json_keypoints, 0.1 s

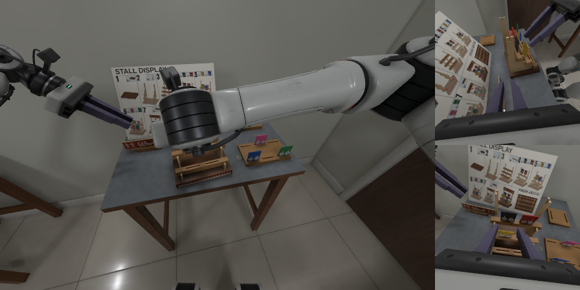R 479 92 971, 70 22 -68, 30 -95 0, 53. L 545 301 971, 15 -69 -70, -98 -22 0, 20. Base. Head 1 44. Camera 152 1 1247, 72 1 -69, 1 -100 0
{"right": {"points": [395.5, 65.6, 1053.0, 468.2, 126.9, 971.3, 490.4, 57.5, 971.4]}, "left": {"points": [526.1, 384.7, 1055.9, 525.2, 297.1, 971.5, 563.9, 305.8, 971.4]}, "base": [0.0, 0.0, 0.000], "head": [0.010, 0.767]}

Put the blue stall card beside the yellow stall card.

{"right": {"points": [390.6, 44.1, 1068.0, 463.7, 105.0, 986.3, 485.4, 35.4, 986.4]}, "left": {"points": [526.0, 384.5, 1056.3, 525.1, 296.9, 971.9, 563.8, 305.6, 971.8]}}
